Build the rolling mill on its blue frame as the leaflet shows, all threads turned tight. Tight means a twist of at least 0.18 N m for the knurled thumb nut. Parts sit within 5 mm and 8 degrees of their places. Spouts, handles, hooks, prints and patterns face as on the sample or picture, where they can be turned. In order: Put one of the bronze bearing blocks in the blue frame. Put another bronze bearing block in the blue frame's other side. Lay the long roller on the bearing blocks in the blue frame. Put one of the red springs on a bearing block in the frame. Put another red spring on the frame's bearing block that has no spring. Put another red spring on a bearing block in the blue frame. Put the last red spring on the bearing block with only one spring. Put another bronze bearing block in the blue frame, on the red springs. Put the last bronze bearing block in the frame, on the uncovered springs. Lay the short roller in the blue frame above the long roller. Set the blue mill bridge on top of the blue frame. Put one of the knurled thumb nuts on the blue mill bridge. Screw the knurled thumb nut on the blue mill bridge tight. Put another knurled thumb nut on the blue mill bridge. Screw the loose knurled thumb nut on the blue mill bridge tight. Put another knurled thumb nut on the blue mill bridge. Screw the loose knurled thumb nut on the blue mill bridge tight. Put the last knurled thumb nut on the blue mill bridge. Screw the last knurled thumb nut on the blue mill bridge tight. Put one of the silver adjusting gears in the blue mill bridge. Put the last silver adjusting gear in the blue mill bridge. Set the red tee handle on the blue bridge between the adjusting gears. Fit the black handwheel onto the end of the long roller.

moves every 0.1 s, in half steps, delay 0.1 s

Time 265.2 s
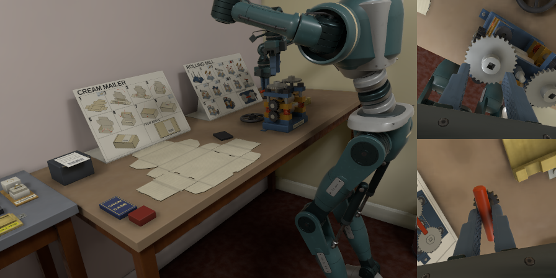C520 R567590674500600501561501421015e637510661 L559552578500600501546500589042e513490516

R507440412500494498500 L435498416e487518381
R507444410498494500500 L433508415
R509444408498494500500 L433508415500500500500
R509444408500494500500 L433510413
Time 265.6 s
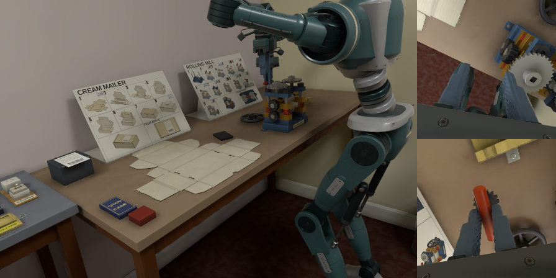C520 R568579658500600501564501423015e640503661 L547551563500600501546499589042e512494496

R509446408500494500500 L433510413
R507446408498494500500 L433510413
R507446410498494498500e485460482 L433510417
R507444410500494498500 L441518428
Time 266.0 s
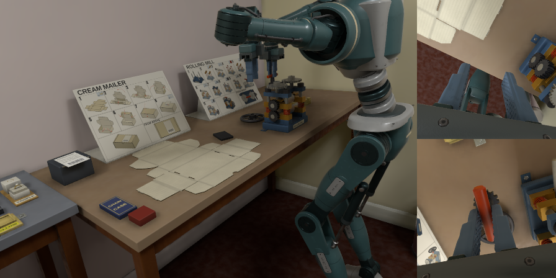C520 R570566636499600500568501426015e639493658 L531554542500600501546499589042e519508465

R507444408500494500500 L451528442
R509446408500494500500 L471532466
R509446412500494500500 L488530488
R506450418 L498518498
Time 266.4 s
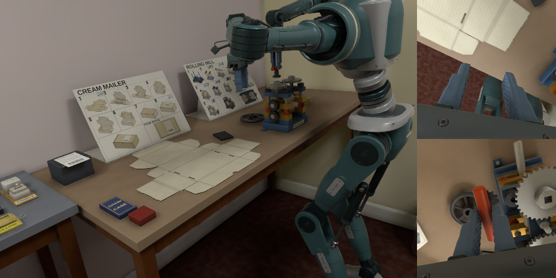C520 R571554616500600501571501430015e634485653 L523559532500600501546499589042e524513457

R506456428498496500500
R504468447498496500500 L500500500500500500500
R503480467
R500490486500498500500
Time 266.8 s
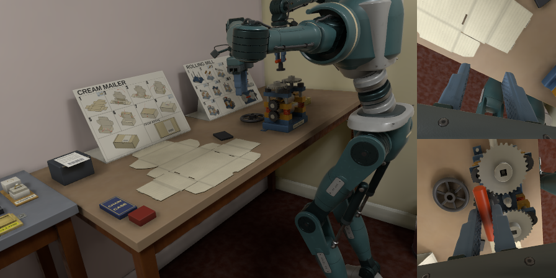C520 R573546603499600501573501432015e631481648 L523561531500600501546499589042e524514456

R499496496
hold
hold
R501504490
R503510477e488492490
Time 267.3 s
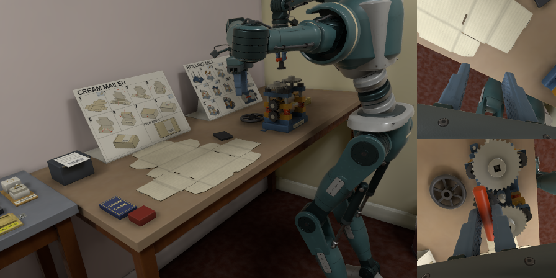C520 R573546602499600501573501432015e630480648 L523561532500600501546499589042e524514456

R505520463500502498500
R506528457
R504536469
R502538488
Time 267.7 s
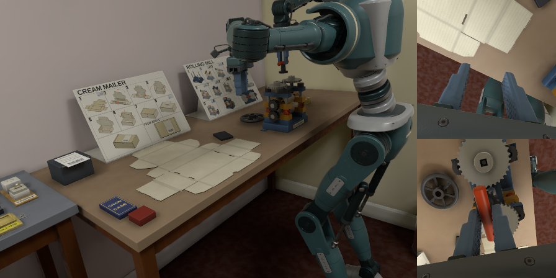C520 R573550595500600500573500431015e626480645 L523561531500600501546499589042e524513456

R500532498
R500524500
R500520498
R500520500
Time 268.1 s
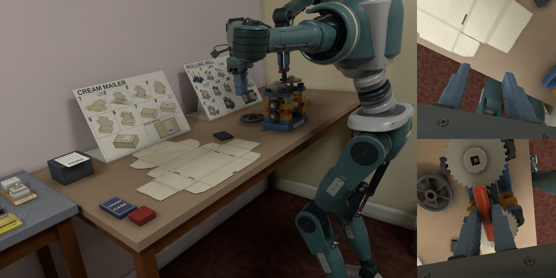C520 R573557593500600500573500431015e623483645 L523561532500600501546499589042e524513456

R500516500
R500510500
R500504500
hold
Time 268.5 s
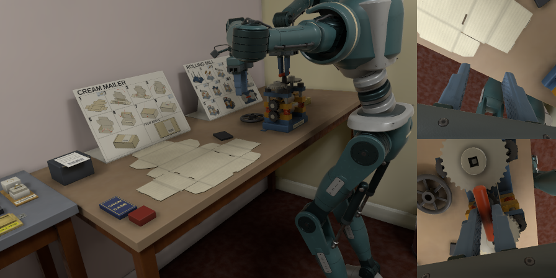C520 R573560593500600500573500431015e622484645 L523561532500600501546499589042e524513456

hold
R500502500500500500512
hold
hold
hold
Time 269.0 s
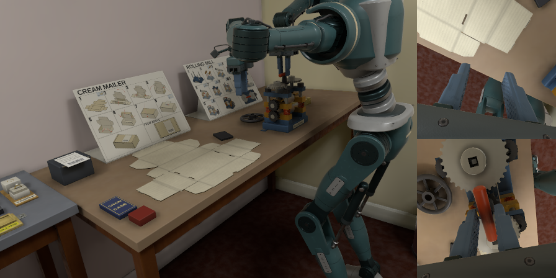C520 R573560593500600500573500431027e622484645 L523561531500600501546499589042e524513456

hold
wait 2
R500486500
R500470500
R496446503498500502500
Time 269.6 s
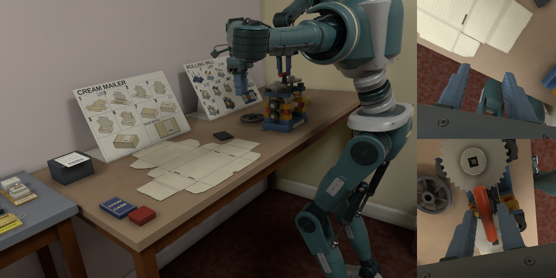C520 R573559593500600500573500431027e623483645 L523561532500600501546499589042e524513456

R493436507497500505519
R479454521488500512500e537494519
R465486537481502519500
R457516551475502524500
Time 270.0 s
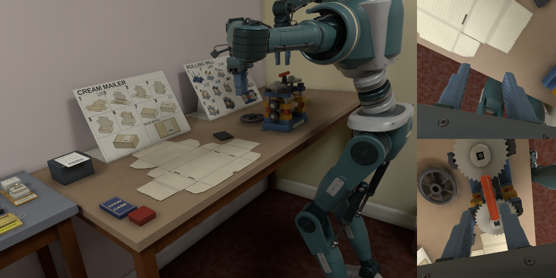C520 R571549595496600497573501432038e628481647 L523561531500600501546499589042e524513456

R455538551472502526500
R453548551472502526500
R453550551472502526500
R451558554472502528500
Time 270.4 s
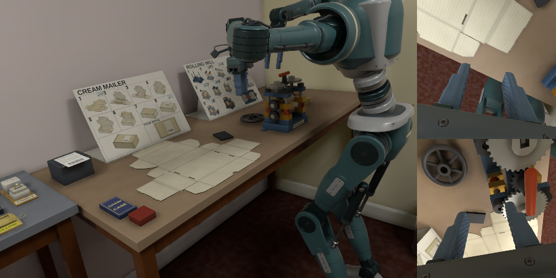C520 R562555606478595477572500430046e637493657 L523561532500600501546499589042e524513456

R453568553474502528500
R457578549475502526500
R460588544475502524500
R467596535481502519500e506584501
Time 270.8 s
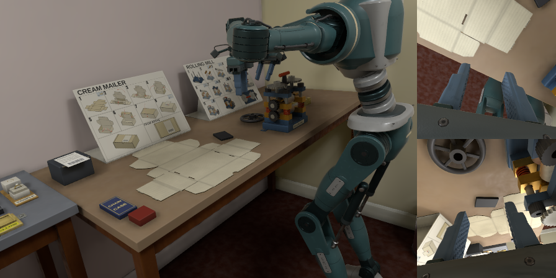C520 R551571618458581458571500429046e645518664 L523561532500600501546499589042e524513456

R476600530486502514500
R483596519490500512500
R490590512493500507500
R495566505
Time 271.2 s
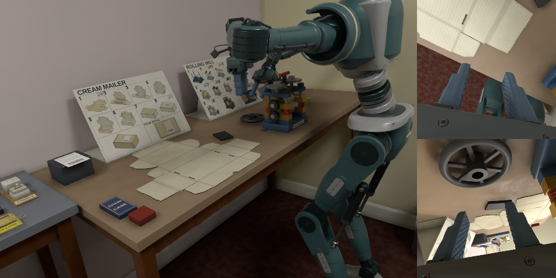C520 R546592624450571450571500429046e644534662 L523561532500600501546499589042e524513456

R498542500
R500518500
hold
R500500500
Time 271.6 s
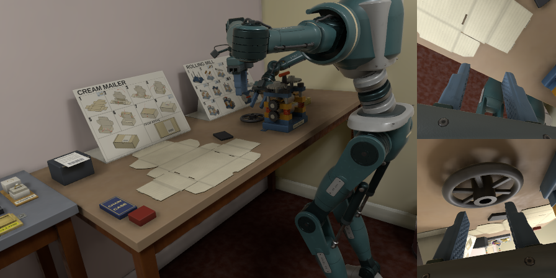C520 R546600624450571450570500429046e644537661 L523561532500600501546499589042e524513456

hold
R498502500
R493508495500502502500
R488518490
R481530481
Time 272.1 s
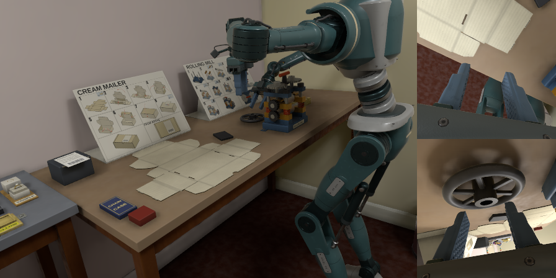C520 R545602623449570451570500428046e643538660 L523561532500600501546499589042e524513456

R474538475
R476534477
R484522486
R493510493
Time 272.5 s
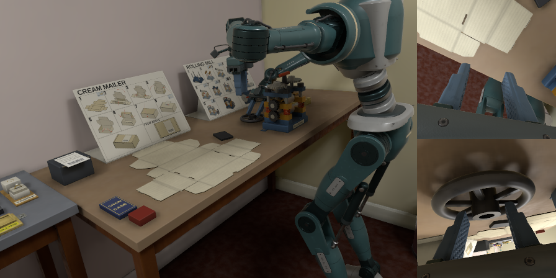C520 R540608619449571451570500428046e638542657 L523561531500600501546499589042e524513456

hold
hold
R500500500500500500460
R500500502500500500460
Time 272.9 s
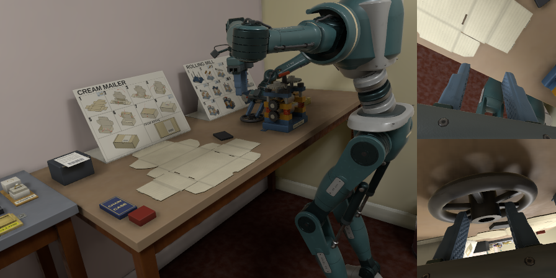C520 R540609618449571451570500428046e637543657 L523561532500600501546499589042e524513456

R500500502500500500460
R500500500500500500466
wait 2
R500486502
R505472505
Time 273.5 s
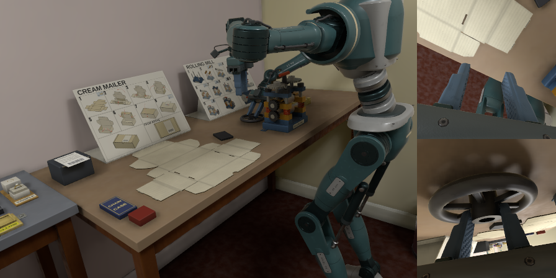C520 R540609619449571451570500429033e637543657 L523561532500600501546499589042e524513456

R519450519500502500500
R537436533500502498500
R552428549499508496500e559442532
R560428552501516492500e565436529
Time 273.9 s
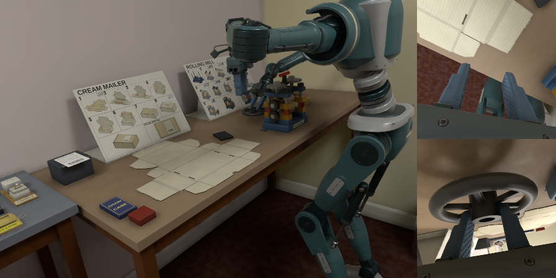C520 R545598624449571452569500427033e645534662 L523561532500600501546499589042e524513456

R566436551500528484500e572432524
R567448545499538476500
R562466535500544472500
R552480525500546472500
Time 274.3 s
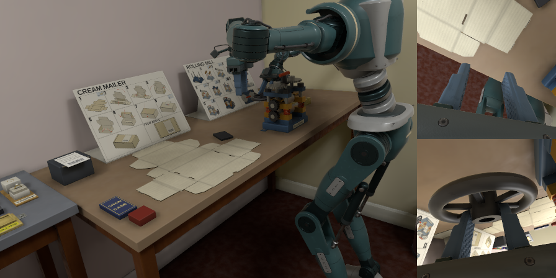C520 R559586634449578463550492414033e659520666 L523561532500600501546499589042e524513456

R544494514500548472500
R540504508500550470500
R535508505500550470500
R535510503498550470500
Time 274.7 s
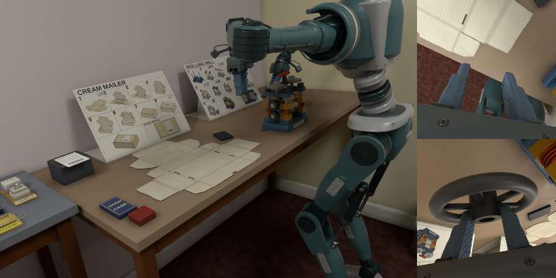C520 R567585637455587478519485403033e661513666 L523561532500600501546499589042e524513456

R535510501494550473500
R534512499492550473500
R536510497490550473500e490486497
R536510497486548476500
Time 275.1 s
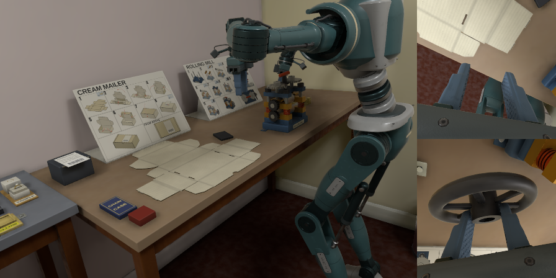C520 R575587637468594489480482404033e659510665 L523561532500600501546499589042e524513456

R536510495485550478500
R534510495483550478500
R533508493481548479500
R533508493479548481500
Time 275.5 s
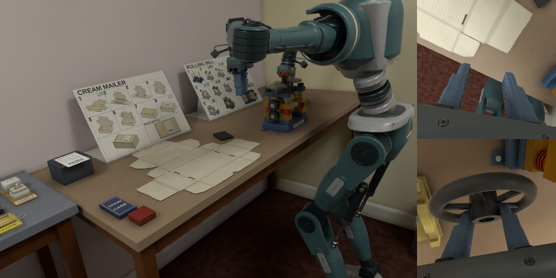C520 R582590636481597488444479420033e659509665 L523561532500600501546499589042e524514456

R533508493477550483500
R533508493475550483500e529506502
R531508493476548485500e533506501
R531508491476548487500e532508499
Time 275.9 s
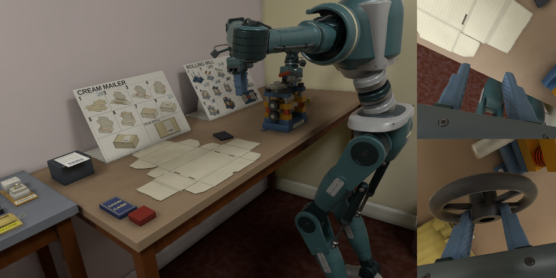C520 R590592634487596475414477455033e665511666 L523561532500600501546499589042e524513456

R531508491474548488500
R527504492472548490500
R527506492473548492500
R527506492473548494500
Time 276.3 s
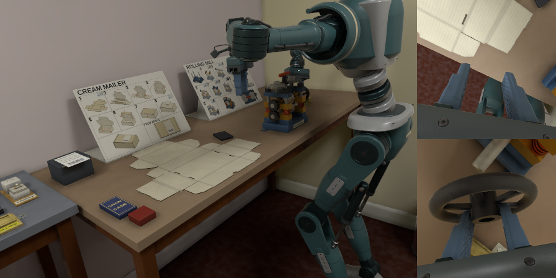C520 R596594633483591462403479492033e674514665 L523561532500600501546499589042e524513456

R525506492471548494500
R525504494471548494500
R525504494471548494500
R523504495471546496500
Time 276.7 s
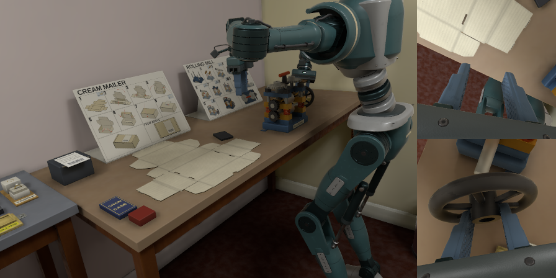C520 R602596631471583452406486531033e686518662 L523561532500600501546499589042e524513456

R521504495471546498500
R522504497473544498500
R518504497480534499500
R512502498488524500500
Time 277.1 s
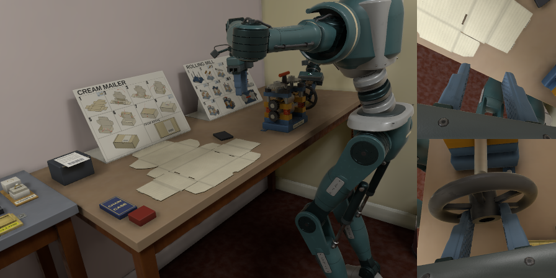C520 R606597630458574448419496559033e695520659 L523561532500600501546499589042e524513456

R504500499494512499500
hold
hold
hold
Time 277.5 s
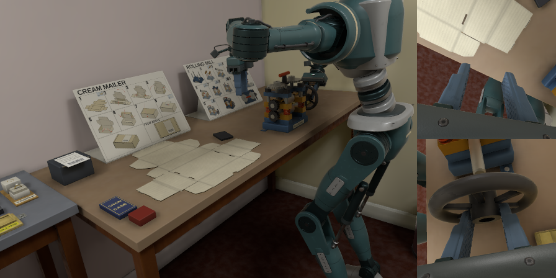C520 R607597630452571449427500568033e699521657 L523561532500600501546499589042e524513456

R493502491500498502500
R485508482
R476512473 L500500500
R471510470500500502500
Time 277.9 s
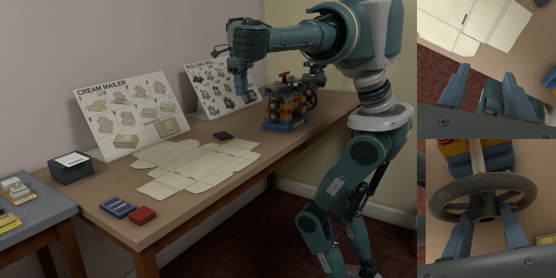C520 R605599628452571448426499567033e695521659 L523561532500600501546499589042e524513456

R478504473
R485500482
R490498489
R493498493e491492505
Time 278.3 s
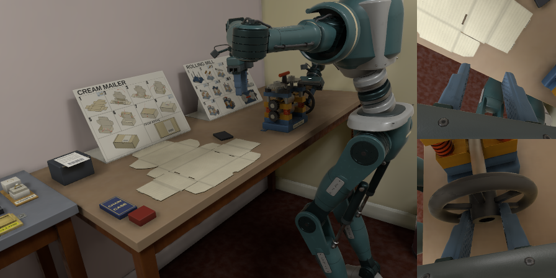C520 R601600623452571448426499567033e691522661 L523561532500600501546499589042e524513456

hold
hold
hold
hold
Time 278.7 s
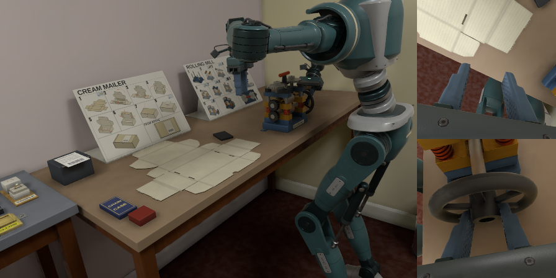C520 R600600622452571449426499567033e689521661 L523561532500600501546499589042e524513456

R495498495
R491498491
R488498486
R485498482
R478498475498500502500
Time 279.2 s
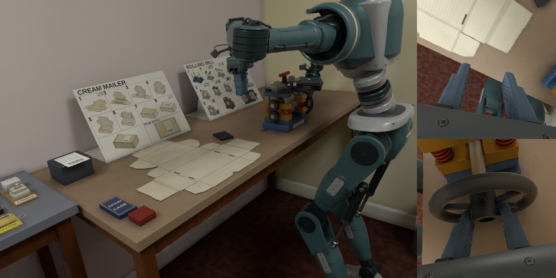C520 R599600621452571449426499567033e688521662 L523561532500600501546499589042e524513457

R473498470
R468498464
R466496461e465508509
R468496462e465512507
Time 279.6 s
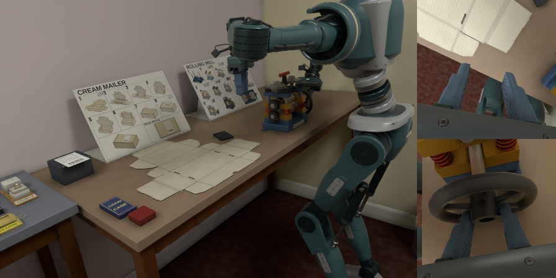C520 R597600619452572449426499568033e684521663 L523561532500600500546500589042e524513457

R471498468e473512506
R476496473e480508505
Re480508503
hold
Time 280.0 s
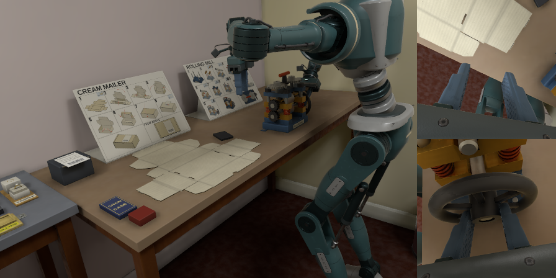C520 R595600617452572449426499567033e682522663 L523560532500600501546500589042e524513457

hold
R480496477
R478496473
R476498471
